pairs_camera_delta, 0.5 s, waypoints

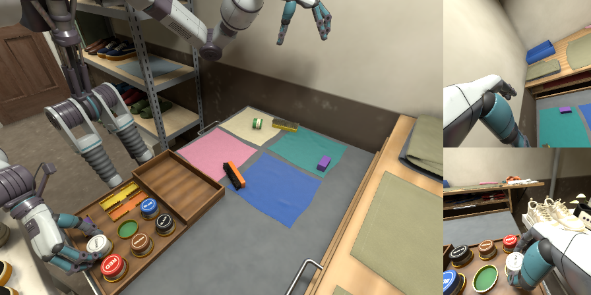R -339 261 572, 55 51 66, 32 60 -73, 43, tips 22 25 153, 31 90 155, 6 88 155. L 276 -381 740, 19 78 59, -94 -4 34, 119, tips 21 14 152, 30 -130 154, 6 -130 154. Base. Camera 606, -2 -77 -64

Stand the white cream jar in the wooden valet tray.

R: position x=+0 y=+0 z=+0 rotation rx=+0.1 ry=+0.0 rz=+0.0 grip=+12 thumb thumb_x=+0 thumb_y=-6 thumb_z=+0 index index_x=+0 index_y=+7 index_z=+0 middle middle_x=+0 middle_y=+7 middle_z=+0 | base forward=+0 left=+0 turn_left=+0.0
